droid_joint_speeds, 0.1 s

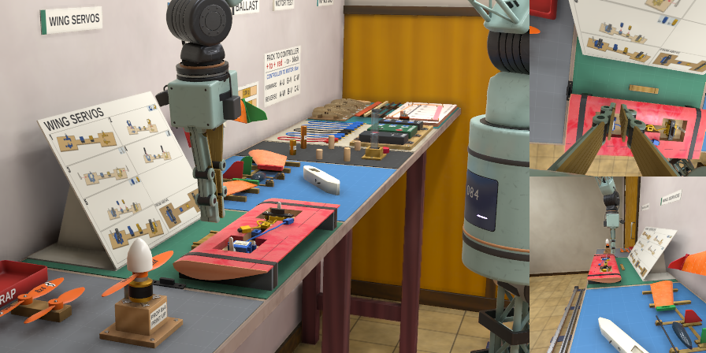R joints -14 46 97 -5 43 57, 801 167 101, -7 -8 -99, -63 -77 11, 12. Torso joints 199. Base. Camera 1166 1566 504, -31 -92 -23, -95 31 0

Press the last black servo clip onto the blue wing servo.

[-0.11, 0.28, -0.63, 0.04, 0.36, 0.06, 0.93, 0.000, 0.000, 0.000, 0.00]
